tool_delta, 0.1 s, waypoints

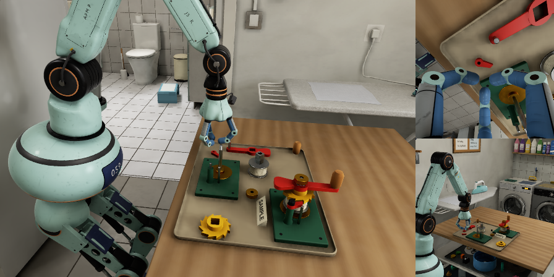R 30 425 751, 1 100 -1, 40 -1 -92, 19, tips 0 -18 132, 15 8 131, -14 9 131. Base. Camera 479, 1 48 88, 100 -2 0

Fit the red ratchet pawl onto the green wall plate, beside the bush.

R504485513501500490503t500500501i501501501m499501501 B500500500
